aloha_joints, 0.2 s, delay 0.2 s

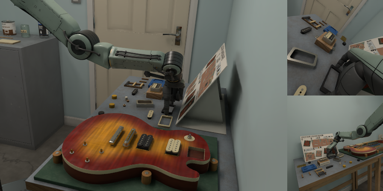R joints 42 44 46 37 -87 -85, 640 -339 17, 0 0 -100, 74 67 0, 58, tips 19 4 148, 19 111 150, 8 52 90, -14 49 80. Torso joints 693. Base. Camera 8 -1155 498, 48 79 -39, 86 -50 5
[0.735, 0.769, 0.807, 0.643, -1.517, -1.486, 0.51, 0.019, 0.004, 0.148, 0.019, 0.111, 0.150, 0.008, 0.052, 0.090, -0.014, 0.049, 0.080, 0.693, 0.000, 0.000, 0.000]

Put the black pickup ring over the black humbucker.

[0.735, 0.770, 0.799, 0.642, -1.512, -1.489, 0.36, 0.020, 0.015, 0.149, 0.020, 0.100, 0.150, 0.008, 0.051, 0.086, -0.014, 0.049, 0.076, 0.693, 0.000, 0.000, 0.000]
